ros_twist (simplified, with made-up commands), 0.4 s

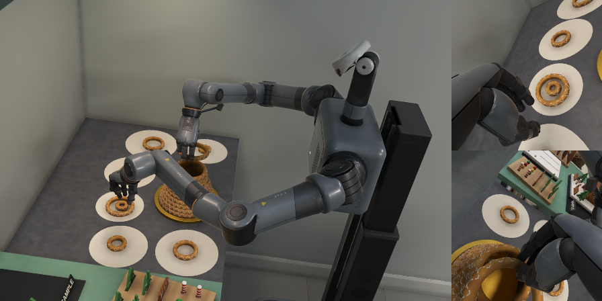R 519 -105 210, -3 -12 -99, 12 99 -12, 6, tips 17 33 123, 24 56 125, 6 56 123, -14 43 56. L 698 66 138, -1 1 -100, -70 71 1, 25, tips 17 -26 123, 25 -68 125, 6 -67 124, -13 -40 66. Base. Camera 385 1317 1233, 1 -82 -57, -99 -9 11

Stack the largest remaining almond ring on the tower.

right_twist: {linear: {x: 0.014, y: 0.095, z: -0.040}, angular: {x: 0.00, y: -0.01, z: -0.10}}
right_gripper: {position: 0.000}
right_thumb: {thumb_x: 0.000, thumb_y: 0.000, thumb_z: 0.000}
right_index: {index_x: 0.000, index_y: 0.000, index_z: 0.000}
right_middle: {middle_x: 0.000, middle_y: 0.000, middle_z: 0.000}
right_ring: {ring_x: 0.000, ring_y: 0.000, ring_z: 0.000}
left_twist: {linear: {x: 0.000, y: 0.000, z: 0.000}, angular: {x: 0.00, y: 0.00, z: 0.00}}
left_gripper: {position: 0.026}
left_thumb: {thumb_x: 0.000, thumb_y: 0.000, thumb_z: 0.000}
left_index: {index_x: 0.000, index_y: 0.000, index_z: 0.000}
left_middle: {middle_x: 0.000, middle_y: 0.000, middle_z: 0.000}
left_ring: {ring_x: 0.000, ring_y: 0.000, ring_z: 0.000}
cmd_vel: {linear: {x: 0.000, y: 0.000}, angular: {z: 0.000}}
